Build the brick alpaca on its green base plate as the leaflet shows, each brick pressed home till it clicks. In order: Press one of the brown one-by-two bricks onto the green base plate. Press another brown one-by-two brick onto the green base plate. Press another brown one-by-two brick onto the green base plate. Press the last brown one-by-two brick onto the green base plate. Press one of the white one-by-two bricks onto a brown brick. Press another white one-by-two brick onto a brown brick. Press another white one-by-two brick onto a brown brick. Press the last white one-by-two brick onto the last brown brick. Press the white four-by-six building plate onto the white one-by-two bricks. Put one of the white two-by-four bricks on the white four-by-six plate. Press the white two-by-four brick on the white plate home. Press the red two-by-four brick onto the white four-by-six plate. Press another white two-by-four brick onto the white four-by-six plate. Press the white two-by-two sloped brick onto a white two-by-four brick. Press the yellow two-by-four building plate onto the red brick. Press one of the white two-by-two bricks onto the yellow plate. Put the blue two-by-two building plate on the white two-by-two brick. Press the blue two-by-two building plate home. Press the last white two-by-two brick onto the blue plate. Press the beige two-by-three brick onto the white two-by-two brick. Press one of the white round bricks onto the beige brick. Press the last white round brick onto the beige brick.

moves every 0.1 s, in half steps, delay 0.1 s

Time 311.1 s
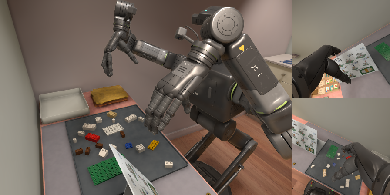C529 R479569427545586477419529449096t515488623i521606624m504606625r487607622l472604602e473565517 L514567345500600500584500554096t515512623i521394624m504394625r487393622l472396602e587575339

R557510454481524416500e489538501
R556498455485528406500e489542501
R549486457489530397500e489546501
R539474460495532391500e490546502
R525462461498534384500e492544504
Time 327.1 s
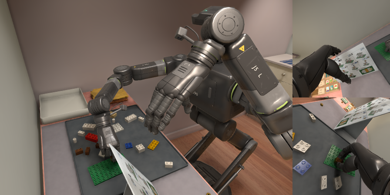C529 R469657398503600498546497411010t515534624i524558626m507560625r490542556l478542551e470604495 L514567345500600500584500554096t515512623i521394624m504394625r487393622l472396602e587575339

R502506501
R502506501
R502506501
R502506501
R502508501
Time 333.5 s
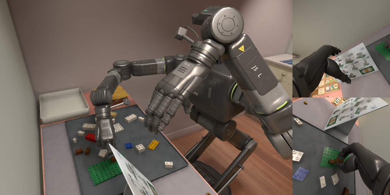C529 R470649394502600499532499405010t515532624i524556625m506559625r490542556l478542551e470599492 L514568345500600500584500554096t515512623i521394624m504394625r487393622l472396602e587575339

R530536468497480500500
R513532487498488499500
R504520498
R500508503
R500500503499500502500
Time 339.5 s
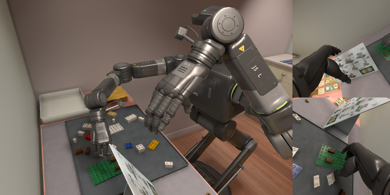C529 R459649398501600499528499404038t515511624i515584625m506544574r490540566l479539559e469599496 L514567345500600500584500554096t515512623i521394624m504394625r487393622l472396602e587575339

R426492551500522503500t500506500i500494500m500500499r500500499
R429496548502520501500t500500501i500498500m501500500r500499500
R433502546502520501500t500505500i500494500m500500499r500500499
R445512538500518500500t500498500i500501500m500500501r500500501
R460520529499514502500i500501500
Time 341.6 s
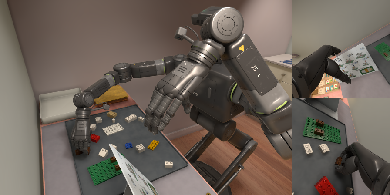C529 R436660411500600500505500400018t515523625i515569626m506544575r490540566l479539559e469603503 L514567345500600500584500554096t515512623i521394624m504394625r487393622l472396602e587575339

Rt500505500i500495500
Rt500503499i500496499m500500499r500500499
Rt500509498i501490497m500500497r500500498l500500498
Rt501516496i502484495r500500497
Rt501518495i502484495m500500497r500500497l501500497
Rt501519495i502484495m500500497r500500497
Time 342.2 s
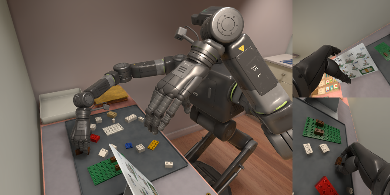C529 R436660411500600500505500400015t515524624i515566625m506544572r490540564l479539558e469603503 L514567345500600500584500554096t515512623i521394624m504394625r487393622l472396602e587575339

Rt502518495m500500497r500500497l501501497
R502498501i503483495m500500497r500500497
R503490500499506502500m500500497r500500497l500500498
R507474495499514502500m500500497r500500497l500500498
R514462486500524500500
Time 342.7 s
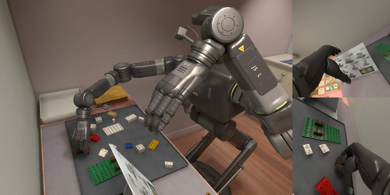C529 R437659411500600500500500400015t515525624i516566625m506544567r490540560l479540554e469602504 L514568345500600500584500554096t515512623i521394624m504394625r487393622l472396602e587575339

R523460472500534500500m500500497r500501498l500501498
R532468462500540500500e497458485
R536474454500542500500
R537480453500542500500m500501498r499501499l500501499
R538484451500542500500
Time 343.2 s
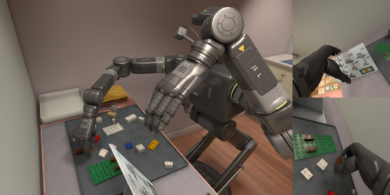C529 R443652403500600500472500404015t515525624i516566625m506544564r490541558l479541552e468594502 L514567345500600500584500554096t515512623i521394624m504394625r487393622l472396602e587575339

R538488451500544500500
R538492451498544499500r500501499
R540496452498544499500
R538498451500542500500e518486432
R538502451500544500500
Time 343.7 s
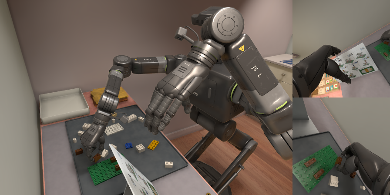C529 R454650389500600500437500423015t515525624i516566625m506545563r490542556l478541551e471589487 L514567345500600500584500554096t515512623i521394624m504394625r487393622l472396602e587575339

R537508453500544500500
R533516460500540500500
R524526471500534500500
R514526483500524500500
R507518495500512500500
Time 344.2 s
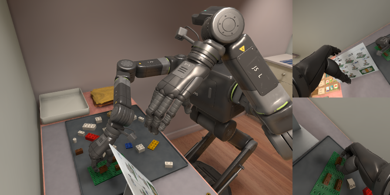C529 R460654380500600501417501445015t515525624i516566625m506545563r490542556l478541551e476590473 L514568344500600500584500554096t515512623i521394624m504394625r487393622l472396602e587575339

hold
hold
R502498501
hold
hold
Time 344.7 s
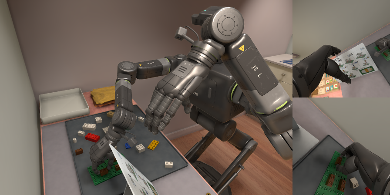C529 R461656380500600501415501447015t515525624i516566625m506545563r490542556l478541551e478591471 L514567345500600500584500554096t515512623i521394624m504394625r487393622l472396602e587575340

hold
hold
R502500504499502502500
R502504504
R502508504499502502500
R500506503
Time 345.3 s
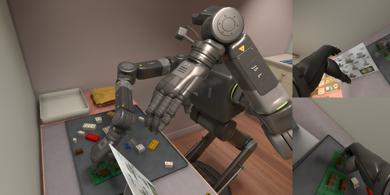C529 R461657380500600500415500448015t515525624i516566625m506545563r490542556l478541551e478592471 L514568345500600500584500554096t515512623i521394624m504394625r487393622l472396602e587575339

R502506501
R502504501
R500508503
R500512503
R500514503
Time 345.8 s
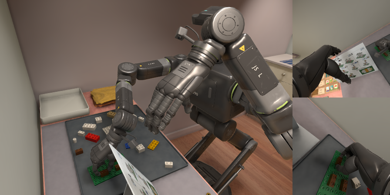C529 R461659380499600500414499448015t515525624i516566625m506545563r490542556l478541551e478593471 L515567345500600500584500554096t515512623i521394624m504394625r487393622l472396602e587575339

R502512501
hold
hold
R502504504t502513497i501488497r500501499
R502500504t501505499i501496499r500501500e500492500
R502498504t500499500i500501500r500499500
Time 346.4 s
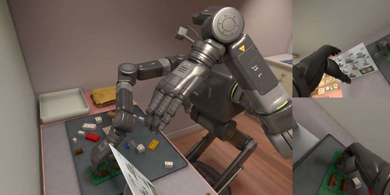C529 R461659380499600500414499448015t515525624i515566625m506545563r490542556l478541551e478593471 L514568345500600500584500554096t515512623i521394624m504394625r487393622l472396602e587575339

Rt500499500r500499500
Rt500498500i500502500
R500496503t500498500i500502500
R498482506t500496500i500503500
R488464514t500497500
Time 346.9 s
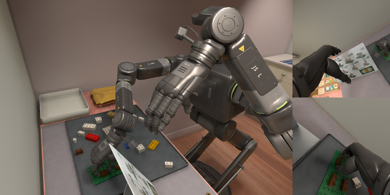C529 R461659380499600500414500448020t515522624i515569625m506545563r490541556l478541551e478592471 L514568345500600500584500554096t515512623i521394624m504394625r487393622l472396602e587575339

R466452534i500503500m500499505r500499502l500500503
R443452556i500503500m500498507r500499506l500499503
R424462575m500498508r500499505l501498506e474478572
R418474583498500499500m500500506e474488578
R415486586m500501504r500500502l500500503e478496576
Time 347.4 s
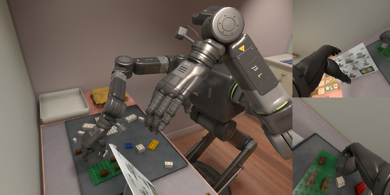C529 R446649393499600500414499448023t515520624i515574625m506543571r490540562l479540557e472586485 L514567345500600500584500554096t515512623i521394624m504394625r487393622l472396602e587574340

R417496584m500501503r500500502l500500502e482504568
R423508576r500500502l500500502e488508558
R436518564r500500502e491516542
R458524543500502500500r500500502e495516525
R478526523r500500502
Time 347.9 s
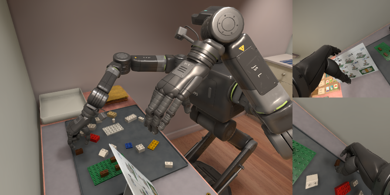C529 R429651409500600500414500449024t515520624i515574625m506544574r490540564l479539559e469588498 L514567345500600500584500554096t515512623i521394624m504394625r487393622l472396602e587574339

R492518509
hold
hold
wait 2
R502506501
R502518501
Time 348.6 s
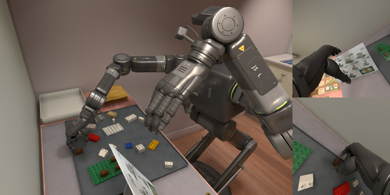C529 R427654410500600500414500449024t515520624i515574625m506544574r490540566l479540559e469590499 L514567345500600500584500554096t515512623i521394624m504394625r487393622l472396602e587575339

R502526501
R500524503
R500518503
R502510501
hold
